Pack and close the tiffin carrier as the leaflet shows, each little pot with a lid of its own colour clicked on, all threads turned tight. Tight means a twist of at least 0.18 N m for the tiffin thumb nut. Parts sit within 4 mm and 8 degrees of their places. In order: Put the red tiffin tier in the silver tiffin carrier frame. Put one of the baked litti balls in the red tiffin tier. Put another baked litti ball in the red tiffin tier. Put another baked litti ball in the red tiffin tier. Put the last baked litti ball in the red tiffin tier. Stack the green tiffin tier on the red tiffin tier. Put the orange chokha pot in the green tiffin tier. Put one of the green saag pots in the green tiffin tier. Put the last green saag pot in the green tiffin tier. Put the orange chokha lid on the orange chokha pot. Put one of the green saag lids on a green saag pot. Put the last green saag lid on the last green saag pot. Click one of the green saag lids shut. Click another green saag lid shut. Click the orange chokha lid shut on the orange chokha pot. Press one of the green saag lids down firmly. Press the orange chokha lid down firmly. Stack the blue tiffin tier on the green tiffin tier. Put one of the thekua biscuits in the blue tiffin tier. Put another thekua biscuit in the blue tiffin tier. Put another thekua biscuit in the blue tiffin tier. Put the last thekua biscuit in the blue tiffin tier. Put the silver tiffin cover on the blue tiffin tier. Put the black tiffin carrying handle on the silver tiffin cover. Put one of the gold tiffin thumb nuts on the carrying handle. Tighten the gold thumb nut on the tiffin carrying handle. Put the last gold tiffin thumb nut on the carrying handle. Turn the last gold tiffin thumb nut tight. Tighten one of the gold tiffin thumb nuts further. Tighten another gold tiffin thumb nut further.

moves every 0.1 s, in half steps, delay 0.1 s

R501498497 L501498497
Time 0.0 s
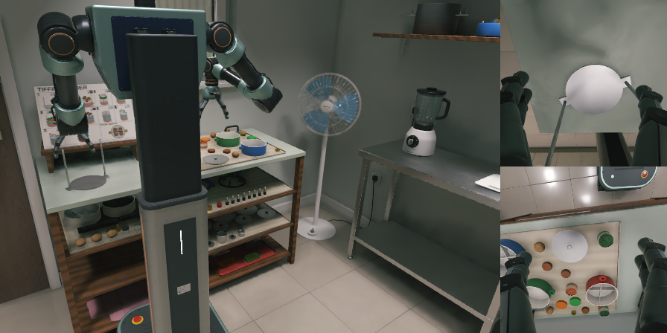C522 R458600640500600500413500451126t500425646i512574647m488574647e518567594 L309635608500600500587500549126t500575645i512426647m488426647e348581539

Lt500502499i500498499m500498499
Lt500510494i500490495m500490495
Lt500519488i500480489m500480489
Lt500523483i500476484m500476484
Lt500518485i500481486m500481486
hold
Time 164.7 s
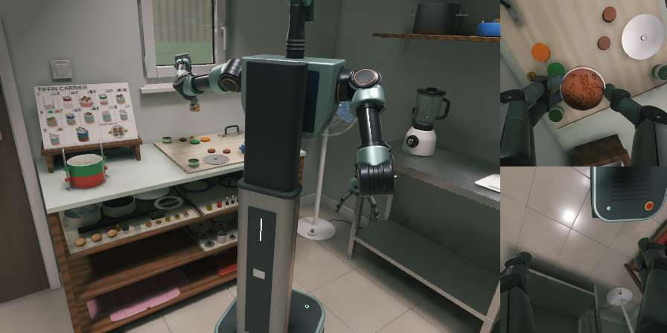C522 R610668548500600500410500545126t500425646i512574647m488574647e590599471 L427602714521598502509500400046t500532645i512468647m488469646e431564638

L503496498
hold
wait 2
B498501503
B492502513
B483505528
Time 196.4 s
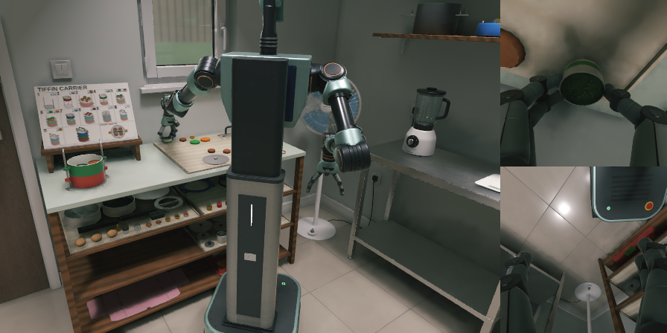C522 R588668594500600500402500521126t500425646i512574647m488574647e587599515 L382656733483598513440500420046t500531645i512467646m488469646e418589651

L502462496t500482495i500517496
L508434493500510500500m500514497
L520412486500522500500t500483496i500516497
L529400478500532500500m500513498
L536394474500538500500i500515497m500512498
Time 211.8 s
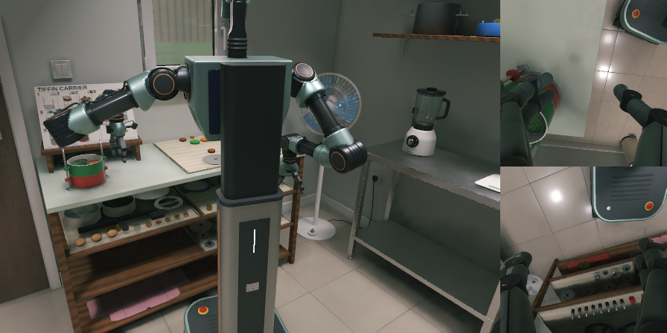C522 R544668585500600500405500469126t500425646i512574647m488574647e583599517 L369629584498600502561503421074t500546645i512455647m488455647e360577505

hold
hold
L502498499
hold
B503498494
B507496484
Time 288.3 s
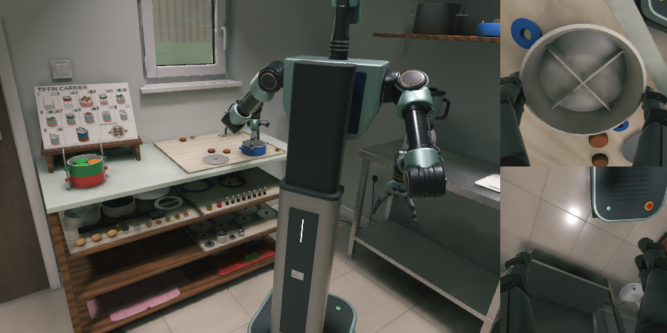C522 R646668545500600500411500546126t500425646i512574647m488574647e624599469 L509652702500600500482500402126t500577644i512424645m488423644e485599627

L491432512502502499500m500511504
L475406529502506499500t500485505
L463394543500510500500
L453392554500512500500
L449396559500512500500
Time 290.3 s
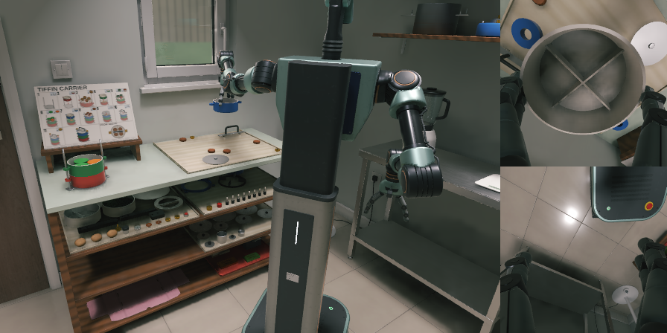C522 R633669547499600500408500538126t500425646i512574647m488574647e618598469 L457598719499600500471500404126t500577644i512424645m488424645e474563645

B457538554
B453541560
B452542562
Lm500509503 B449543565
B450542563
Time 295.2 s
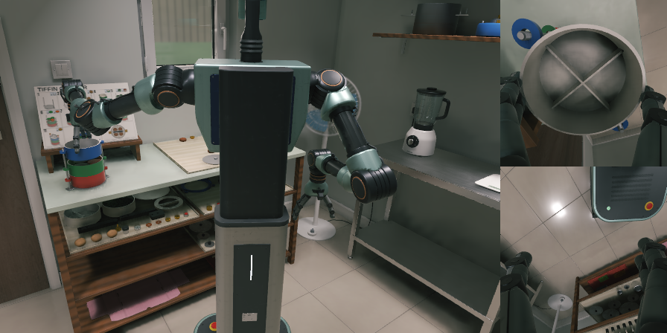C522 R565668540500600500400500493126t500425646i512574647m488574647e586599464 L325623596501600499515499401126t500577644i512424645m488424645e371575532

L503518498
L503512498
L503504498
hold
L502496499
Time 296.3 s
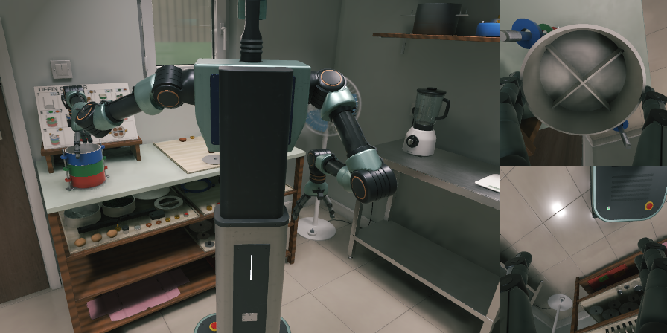C522 R565668540500600500400500493126t500425646i512574647m488574647e586599464 L325627596501600499515499401126t500578643i512422645m488422644e372577532

Lt500504498i500496497m500496497
Lt500506496i500495497m500494496
Lt500504497i500497498m500497498
Lm500499500
hold
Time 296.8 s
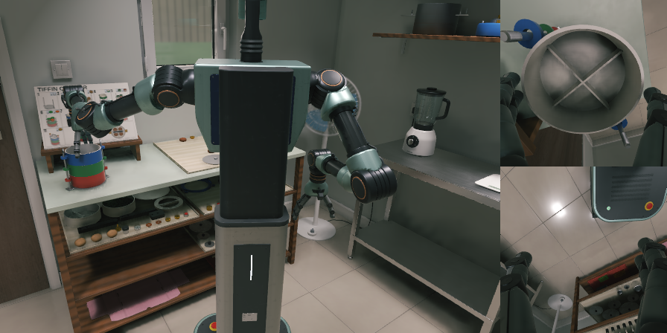C522 R565668540500600500400500493126t500425646i512574647m488574647e586599464 L325627596501600499515499401126t500584640i512417641m488417641e371577532

L503496498t500500501
L503484498t500499501
L502468499
L502458499
L502456496
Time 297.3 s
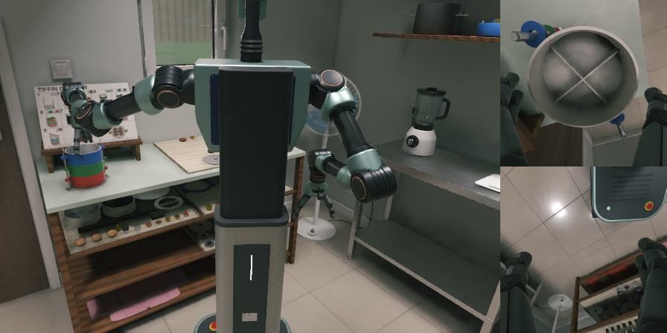C522 R565668540500600500400500493126t500425646i512574647m488574647e586599464 L325622596501600499515499401126t500584640i512417641m488417642e371575532

L502470496
hold
hold
L502498499
L504494500500498500500t500495503i500503502m500504503
L515478502500488500500t500487505i500511505m500512505
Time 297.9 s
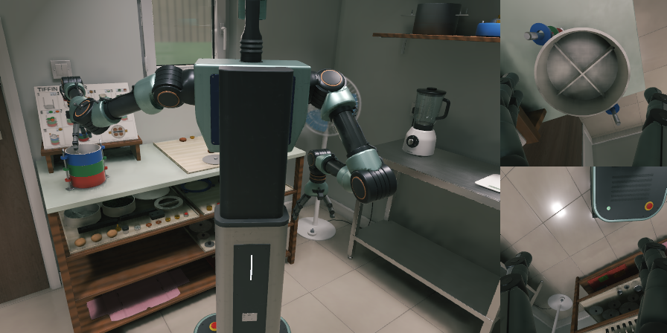C522 R565668540500600500400500493126t500425646i512574647m488574647e586599464 L325618596501600499516499401126t500583641i512418641m488418642e370574532

L531464505500474500500i500511505m500513504
L553464510500454500500t500491503i500510504m500512503
L571472513500436500500t500497501i500510502m500511501
L579482515500428500500t500498500i500514500m500513500
L582492516500426500500t500496500i500512500m500512500
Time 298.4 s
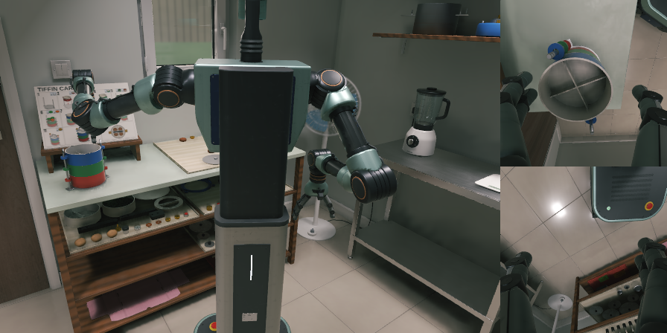C522 R565668540500600500400500493126t500425646i512574647m488574647e586599464 L338611598500600499553499415120t500571646i512432647m488435647e370575530

L586500518500424500500t500491500i500511500m500512500
L586508518500422500500t500490500i500512500m500512500
L589528519500418500500t500490500i500512500m500512500
L585550517502422499500t500491500i500512500m500512500
L566574512502440499500t500491499i500512500m500512500
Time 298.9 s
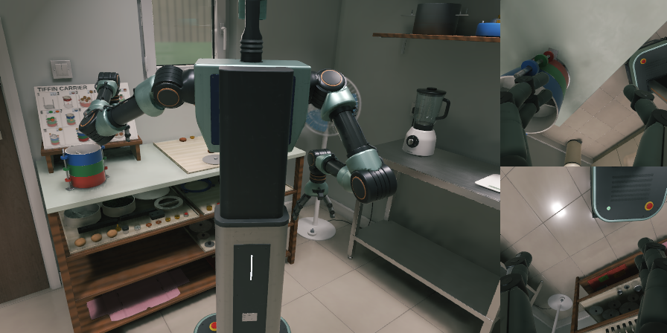C522 R565668540500600500400500493126t500425646i512574647m488574647e586599464 L361616604500600500596500471089t500558646i512452647m488454646e374583531

L545590508500458500500t500491499i500511500m500505500
L523576503500478500500t500491500i500505500m500505500
L510556501t500490500i500504500
L502528499t500490500
Lt500501500i500501500m500501500
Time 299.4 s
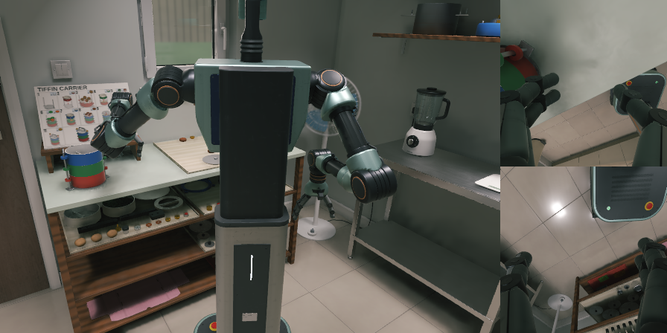C522 R565668540500600500400500493126t500425646i512574647m488574647e586599464 L369635606500600500600500498065t500544646i512463647m488463647e382595530

Lt500492499i500508499m500508499
Lt500496500i500501500m500501500
hold
Lt500499500
L502498499t500499500m500498500
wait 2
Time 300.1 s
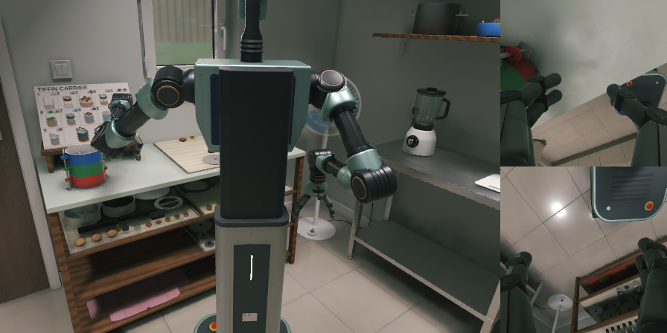C522 R565668540500600500400500493126t500425646i512574647m488574647e586599464 L369635606500600500600500498056t500537645i512465647m488465646e382595529

B502498499
B508492494
L502498499 B517484487
B525476480
B532469475
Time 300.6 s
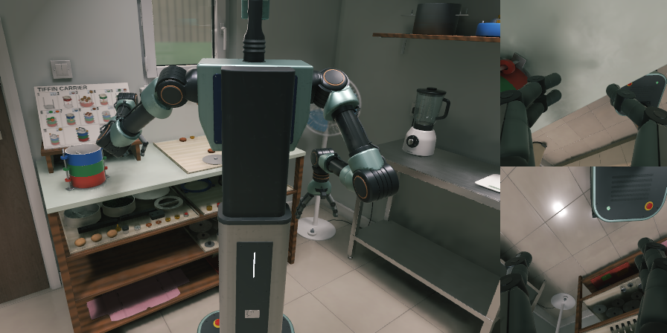C522 R570668542500600501400500496126t500425646i512574647m488574647e589599466 L375635613500600501600500495056t500537645i512465647m488464646e386595535

B538462470
B543458467
L503498501 B545455464
B545455464
B545454463
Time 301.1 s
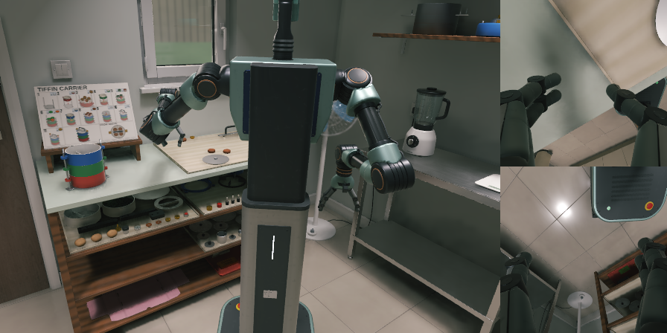C522 R600668559500600500400500510126t500425646i512574647m488574647e609599481 L417636656500600500598500482056t500537645i512465647m488464646e418595578

B541458467
B539461469
B533468473
B527474478
B519482485
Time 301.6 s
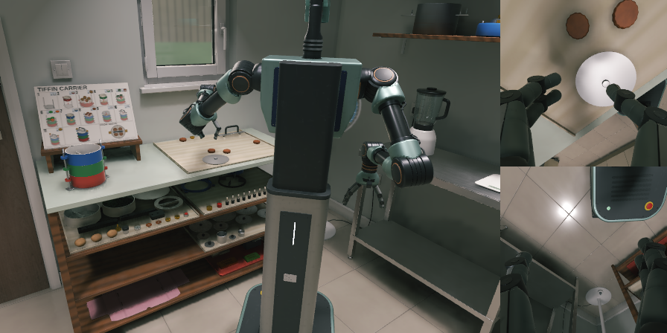C522 R626669568499600500402499520126t500425646i512574647m488574647e625599489 L454635684499600500596500471056t500537645i512465647m488464646e446595607

B510491492
hold
hold
hold
hold
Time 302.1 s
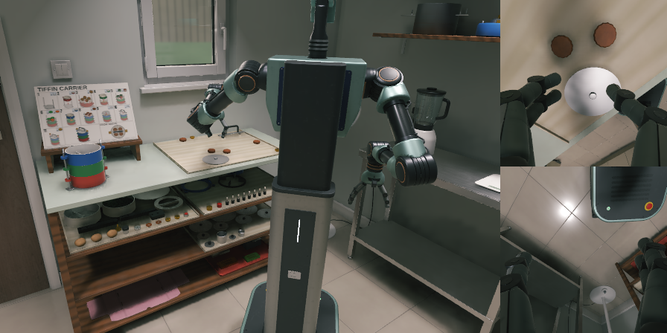C522 R628668568500600500402500522126t500425646i512574647m488574647e627598490 L458635687500600500595500470056t500537645i512465647m488464646e449595610

hold
hold
hold
hold
L490510511
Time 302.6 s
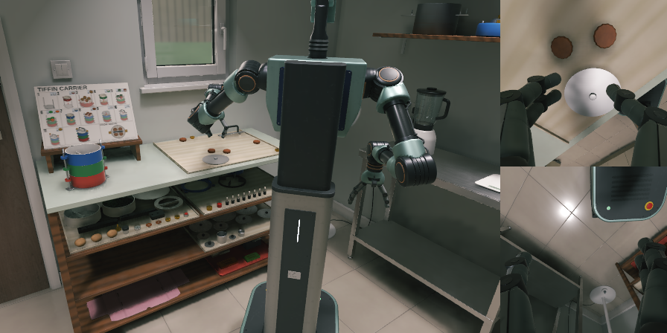C522 R628668569500600500402500522126t500425646i512574647m488574647e627599490 L458636687500600500595500470056t500537645i512465647m488464646e450595611

L481526526
L474546542500498500500
L469562549
L474572539501498502500
L484570524
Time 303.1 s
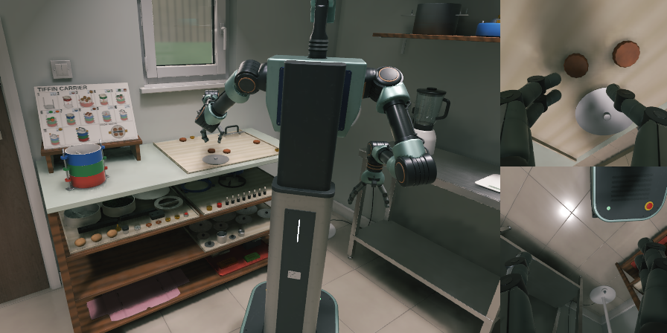C522 R628668569500600500402500522126t500425646i512574647m488574647e627599490 L452647697500600499596499471056t500537645i512465647m488464646e457596617

L492558510
L498540501
L499520498
hold
hold
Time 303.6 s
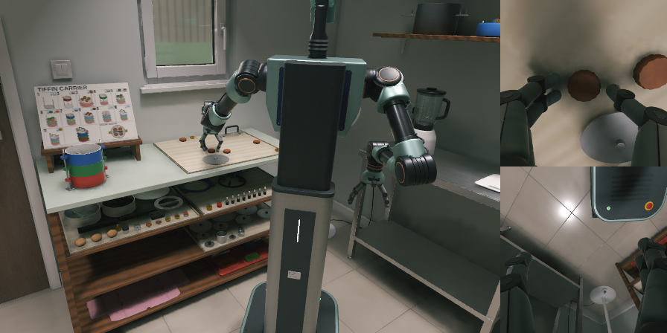C522 R628668569500600500402500522126t500425646i512574647m488574647e627599490 L450660699500600500596500471056t500537645i512465647m488464646e462597621

hold
Lt500496500i500504500m500504500
Lt500488500i500512500m500512500
Li500512500
Lt500489500i500511500m500511500
Lt500496499i500503499m500503499
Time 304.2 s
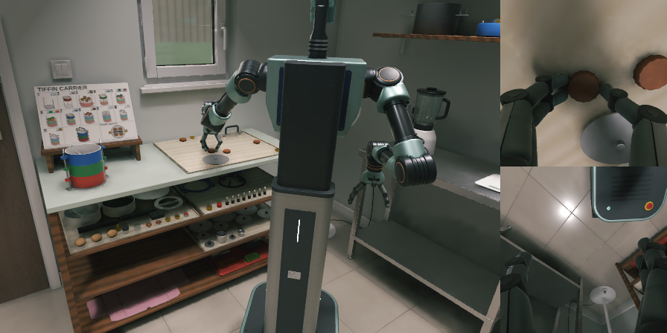C522 R628668569500600500402500522126t500425646i512574647m488574647e627599490 L451660699500600500596500471036t500527645i512475647m488474647e462597621

Lt500493498i500506498m500505499
L501494497t500489496i500508497m500507498
L501474497502498499500i500509498
L493450497502492499500t500489497i500510498m500508498
L472428492500468500500
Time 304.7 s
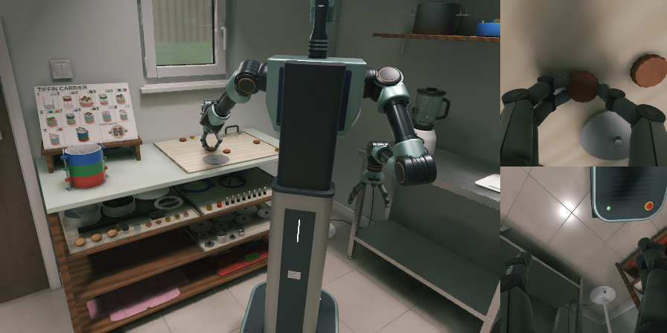C522 R628668569500600500402500522126t500425646i512574647m488574647e627599490 L450656699500600500596500473031t500524645i512476646m488476646e461597620

L451414488499442498500t500489497m500509498
L435410485499426498500i500510497
L428414485500418500500t500488497
L425420484500414500500
L425426484499412498500t500488496
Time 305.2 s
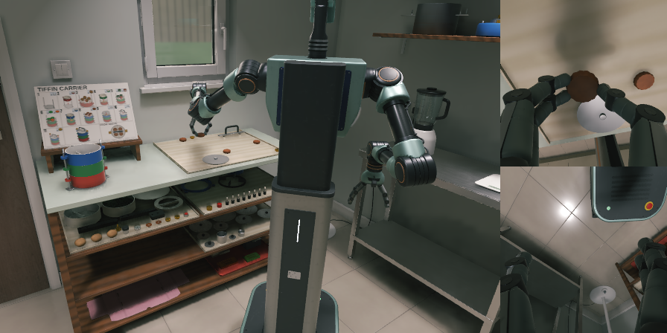C522 R628668569500600500402500522126t500425646i512574647m488574647e627599490 L435634696500600501595500533031t500525645i512477646m488477646e449588619

L422426484497412499500
L427430483498414501500
L430436484501418502500
L432438485500422500500
L450454486500440500500
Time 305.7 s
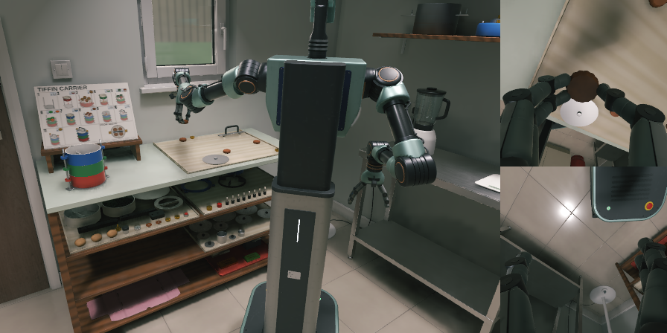C522 R628668569500600500402500522126t500425646i512574647m488574647e627599490 L412614692501600500535500594031t500524645i512476646m488477646e441572620

L466468490498458501500
L484482493498478501500
hold
L502496499
hold
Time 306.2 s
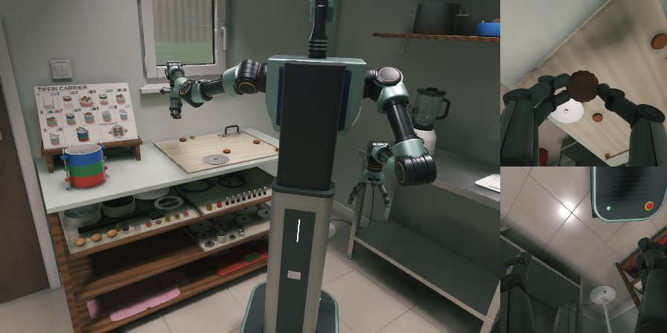C522 R628668569500600500402500522126t500425646i512574647m488574647e627599490 L407610691501600499515500599031t500524645i512476646m488477646e440569621

hold
hold
B500503507
B500509520
B500517535
B500523547
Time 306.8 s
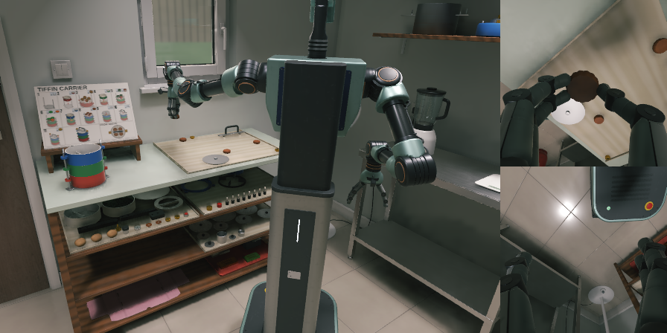C522 R626669571499600500402499519126t500425646i512574647m488574647e627599492 L403610688500600499513501599031t500524645i512476646m488477646e437569619

B500527558
B499531566
B499532569
B499534573
B499533571
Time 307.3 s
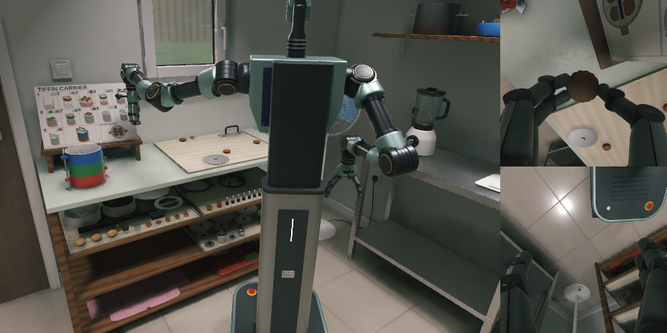C522 R600668590500600500400500494126t500425646i512574647m488574647e620599516 L354610648501600500488501599031t500524645i512476646m488477646e402569586

B499532569
B499528561
B499524552
B499518539
B500511526
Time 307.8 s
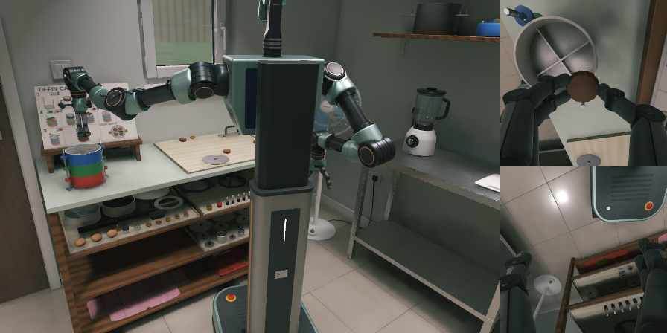C522 R572668601500600500404500472126t500425646i512574647m488574647e610599533 L320611601501600500466500594031t500524645i512476646m488477646e382569554

B500505512
hold
hold
hold
hold
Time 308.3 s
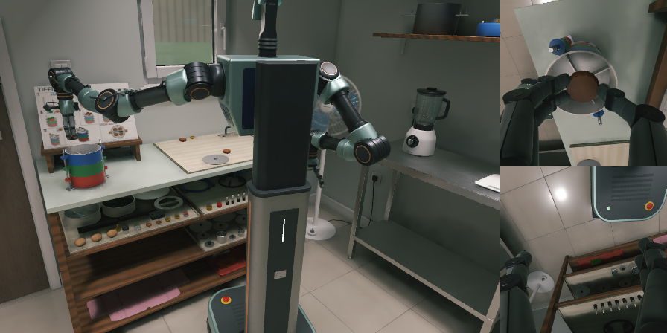C522 R569669603500600500405500468126t500425646i512574647m488574647e609599535 L317610594501600500463500593031t500524645i512476646m488477646e381569551

L497512499501500497500
L496526505502502496500
L499534505
L499532503500500500500
L502532499
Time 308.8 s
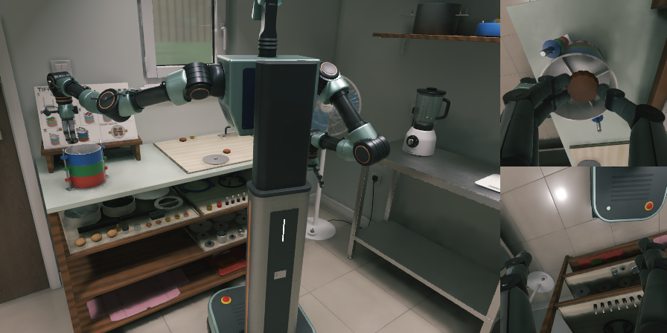C522 R569668602500600500405500468126t500425646i512574647m488574647e609599535 L316615595503600501463500593031t500524645i512476646m488477646e382570553

L502534499
L502536499
L502538499
L502534499
L502528499
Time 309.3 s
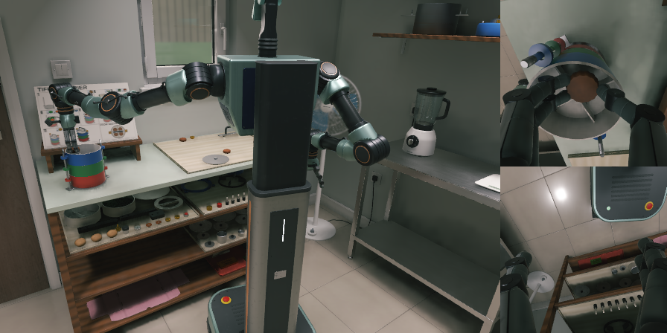C522 R569668602500600500405500468126t500425646i512574647m488574647e609599535 L316626595503600501463501593031t500524645i512476646m488477646e383572555

L502514499
hold
hold
Lt500494499i500505499m500505499
Lt500499500i500501500m500501500
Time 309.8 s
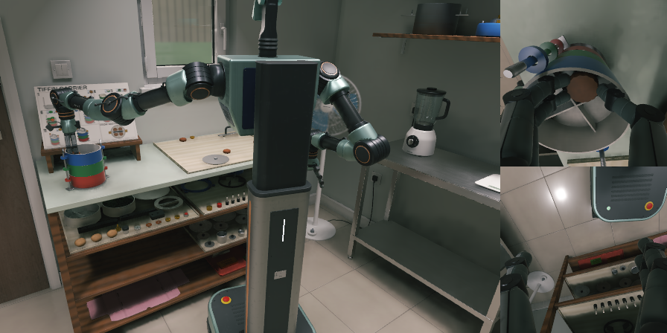C522 R569668602500600500405500468126t500425646i512574647m488574647e609599535 L316630595503600501463500593031t500524645i512476647m488477646e383573556

Lt500501500i500499500m500498500
Lt500502500i500497500m500497500
Lt500503500i500497500m500497500
hold
L502498499m500498500
